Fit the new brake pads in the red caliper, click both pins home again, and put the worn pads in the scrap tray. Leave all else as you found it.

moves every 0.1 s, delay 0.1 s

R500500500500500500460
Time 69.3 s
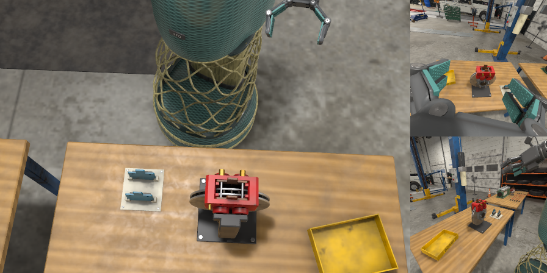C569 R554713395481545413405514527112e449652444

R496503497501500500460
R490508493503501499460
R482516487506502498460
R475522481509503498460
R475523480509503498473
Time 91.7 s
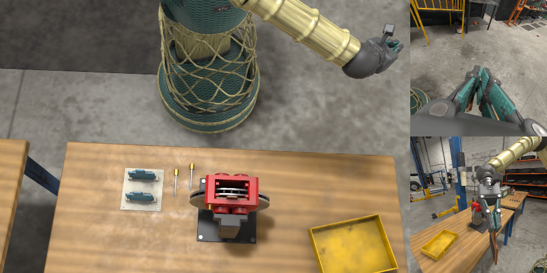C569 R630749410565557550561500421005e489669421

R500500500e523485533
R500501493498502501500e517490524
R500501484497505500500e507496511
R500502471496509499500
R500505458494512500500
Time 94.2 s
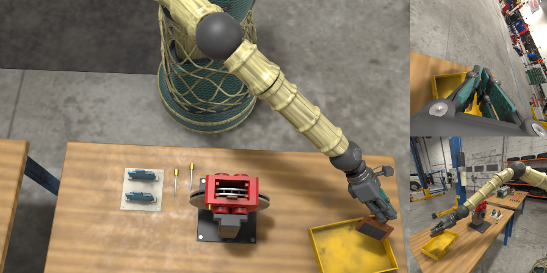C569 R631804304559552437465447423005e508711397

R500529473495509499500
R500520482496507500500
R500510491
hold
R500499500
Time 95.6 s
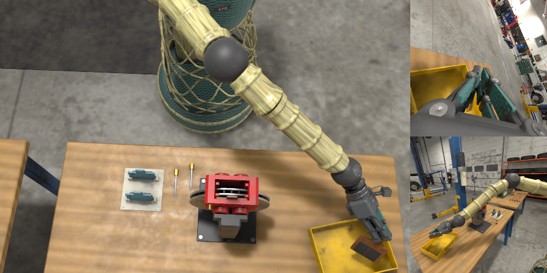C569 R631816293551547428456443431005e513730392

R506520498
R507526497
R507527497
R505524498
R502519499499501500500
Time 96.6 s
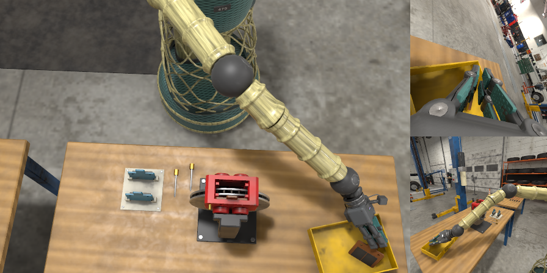C569 R635835291551547428455442432019e518748390

R500501500
hold
hold
hold
R504496508
R508491515
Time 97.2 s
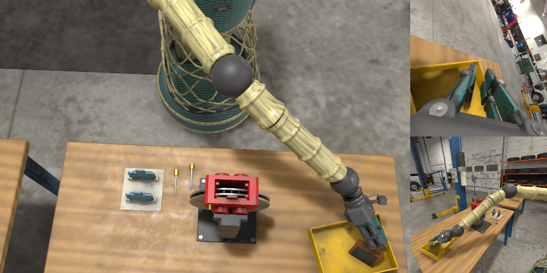C569 R635835291551547428455442432020e518749390

R507481520
R500473522500500500508
R488464521501499500500
R478458518
R468457510502498499500
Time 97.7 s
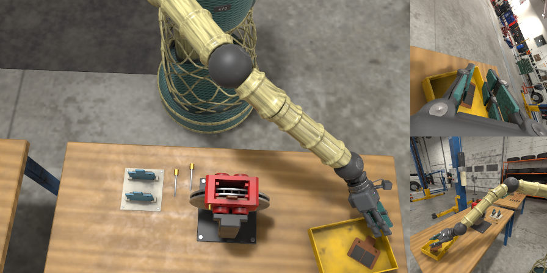C569 R635824301551547428456443431028e515734391

R463461504504497499500e459454497
R459463499505496499500e457457498
R457464499505496499500e455460500
R456465499505496499500e455463502
R457465498505496499500e457464506
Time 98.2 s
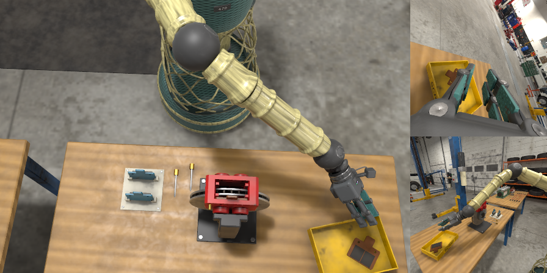C569 R615802304556550434458448426028e492710390

R457465498505496499500e460465509
R457465498505496499500e463464513
R457465499505496498500e467463517
R456467499505496498500
R454469499506495499500
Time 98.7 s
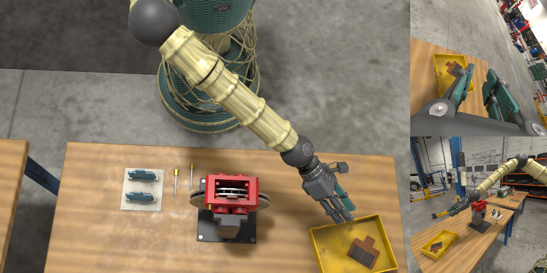C569 R589781304563553443463456418028e466688397

R453471500506495499500
R452473502507494498500
R450476502508493498500
R448480503508493498500
R447484505509492498500
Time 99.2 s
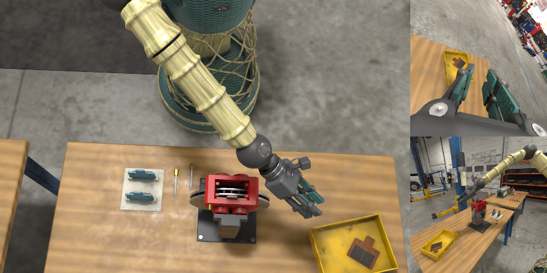C569 R566768305569557456470467411028e454675407

R446489506510492498500
R445494507511491497500
R446498508512490497500
R446500508512490497500
R453504508510491497500
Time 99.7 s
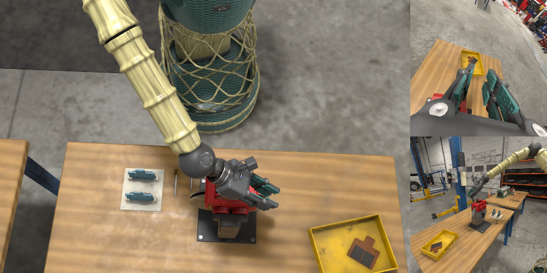C569 R536762309578559478483485402028e436671412

R461509507508493498500
R472517504506495499500
R484522502504497499500
R493523501502498500500
R497520501
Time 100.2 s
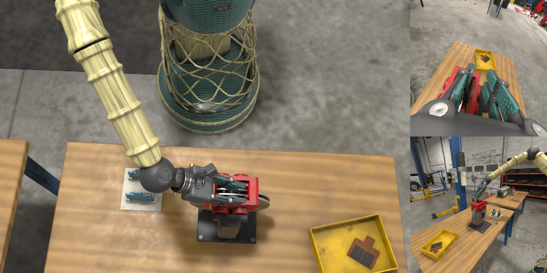C569 R518769313582557495494499400028e424677410

R500512501
hold
hold
hold
R500501500
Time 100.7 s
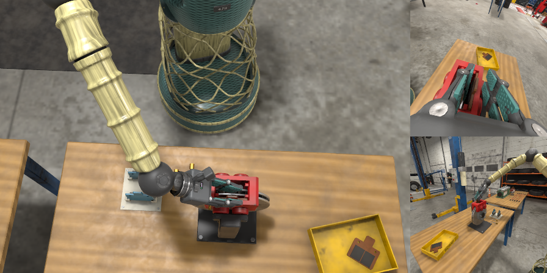C569 R517774313582557496495499400028e424679408

R499502501501500500472
hold
R500500501500500500500
hold
R501499500
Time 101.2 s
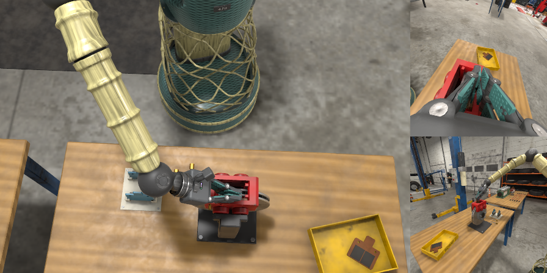C569 R517775313582557496495500400005e423679407

R501493500
R501486500
R500475501
R500466501
R500461501
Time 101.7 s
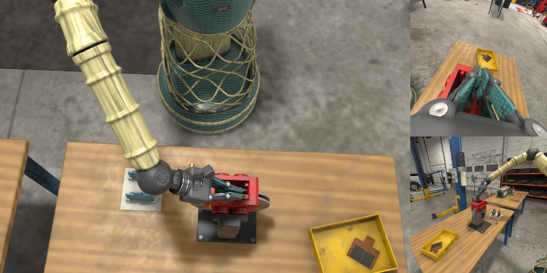C569 R517767313582557496495500400005e424677410

R503460500499501500500
R516465498496503501500
R530474496493505502500
R535487495493506502500
R533497495493506502500
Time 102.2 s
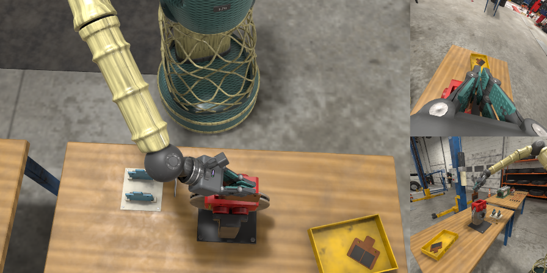C569 R526750312580559488490493401005e431668417

R534503494493507502500
R540506493491508502500
R546511493490509502500
R548515493490509503500
R547519493491508503500
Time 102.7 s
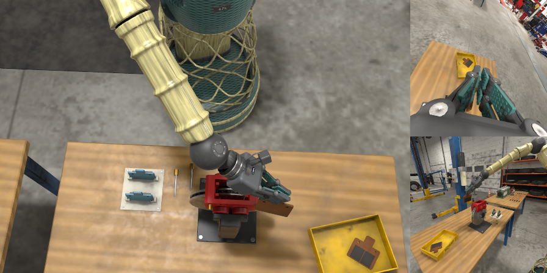C569 R548753307574559467477477406005e444666417

R546523493491508503500
R543527493491508502500
R541531494492507502500
R537534494493506502500
R536537494493506502500
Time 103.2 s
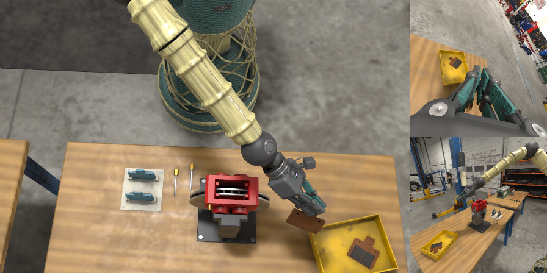C569 R572768303565556448466461415005e459674408

R533539495494505501500
R530541495494504501500
R528543495495504501500
R528543495495504501500
R529543496495504501500e524544479
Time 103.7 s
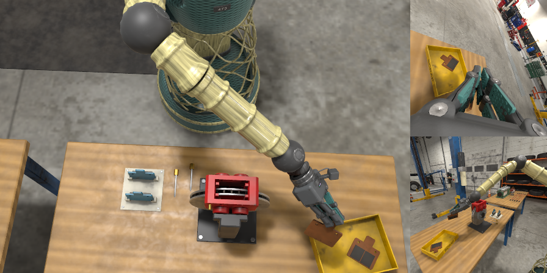C569 R589790299558552437460451422005e467696392

R529543496495504501500
R527542496495504501500
R524539496496504501500
R518530497497503501500
R512519499497502501500
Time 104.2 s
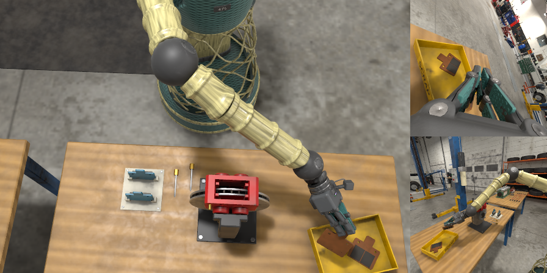C569 R604812296552548430456445429005e481719383

R506509500
hold
hold
hold
R503504501
R506512500
